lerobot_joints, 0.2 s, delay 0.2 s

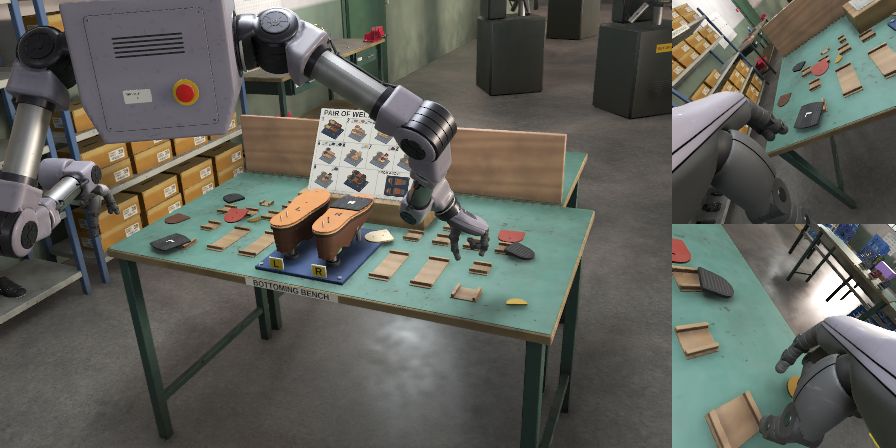R joints -48 50 93 0 -56 124, 153 -643 106, 1 -1 -100, 3 -100 1, 30, tips 15 15 124, 23 77 126, 5 44 75, -11 40 67, -27 37 60. L joints -38 15 135 10 -50 0, 306 289 220, 16 0 -99, -97 18 -16, 96, tips 15 10 124, 25 -100 126, 5 -104 126, -11 -40 66, -27 -37 59. Torso joints 662. Base. Camera -1262 -279 837, 92 -2 -40, -5 -100 -7
{"right_j1.pos": -48.3, "right_j2.pos": 50.4, "right_j3.pos": 93.4, "right_j4.pos": 0.1, "right_j5.pos": -55.9, "right_j6.pos": 123.9, "right_grip.pos": 31, "right_thumb_x.pos": 15.2, "right_thumb_y.pos": 15.2, "right_thumb_z.pos": 124.4, "right_index_x.pos": 23.2, "right_index_y.pos": 77.2, "right_index_z.pos": 125.7, "right_middle_x.pos": 5.0, "right_middle_y.pos": 43.6, "right_middle_z.pos": 74.8, "right_ring_x.pos": -11.3, "right_ring_y.pos": 40.0, "right_ring_z.pos": 66.5, "right_little_x.pos": -27.0, "right_little_y.pos": 37.5, "right_little_z.pos": 60.1, "left_j1.pos": -38.2, "left_j2.pos": 15.1, "left_j3.pos": 135.0, "left_j4.pos": 10.1, "left_j5.pos": -49.5, "left_j6.pos": 0.2, "left_grip.pos": 100, "left_thumb_x.pos": 14.7, "left_thumb_y.pos": 9.6, "left_thumb_z.pos": 123.7, "left_index_x.pos": 25.4, "left_index_y.pos": -100.3, "left_index_z.pos": 126.1, "left_middle_x.pos": 5.0, "left_middle_y.pos": -103.6, "left_middle_z.pos": 125.7, "left_ring_x.pos": -11.3, "left_ring_y.pos": -40.3, "left_ring_z.pos": 66.0, "left_little_x.pos": -27.0, "left_little_y.pos": -37.3, "left_little_z.pos": 59.5, "t1.pos": 662.5, "forward.pos": 0.0, "left.pos": 0.0, "turn_left.pos": 0.0}

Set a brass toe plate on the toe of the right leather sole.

{"right_j1.pos": -51.0, "right_j2.pos": 51.2, "right_j3.pos": 81.1, "right_j4.pos": 5.2, "right_j5.pos": -47.8, "right_j6.pos": 131.4, "right_grip.pos": 37, "right_thumb_x.pos": 15.2, "right_thumb_y.pos": 10.2, "right_thumb_z.pos": 124.4, "right_index_x.pos": 24.2, "right_index_y.pos": 82.2, "right_index_z.pos": 125.7, "right_middle_x.pos": 5.0, "right_middle_y.pos": 43.6, "right_middle_z.pos": 75.0, "right_ring_x.pos": -11.3, "right_ring_y.pos": 40.2, "right_ring_z.pos": 66.8, "right_little_x.pos": -27.0, "right_little_y.pos": 37.5, "right_little_z.pos": 60.1, "left_j1.pos": -38.2, "left_j2.pos": 15.0, "left_j3.pos": 135.0, "left_j4.pos": 10.0, "left_j5.pos": -49.6, "left_j6.pos": 0.1, "left_grip.pos": 100, "left_thumb_x.pos": 14.8, "left_thumb_y.pos": 9.7, "left_thumb_z.pos": 123.7, "left_index_x.pos": 25.3, "left_index_y.pos": -103.6, "left_index_z.pos": 124.9, "left_middle_x.pos": 5.0, "left_middle_y.pos": -103.8, "left_middle_z.pos": 125.7, "left_ring_x.pos": -11.4, "left_ring_y.pos": -40.3, "left_ring_z.pos": 66.1, "left_little_x.pos": -27.2, "left_little_y.pos": -37.3, "left_little_z.pos": 59.6, "t1.pos": 662.5, "forward.pos": 0.0, "left.pos": 0.0, "turn_left.pos": 0.0}
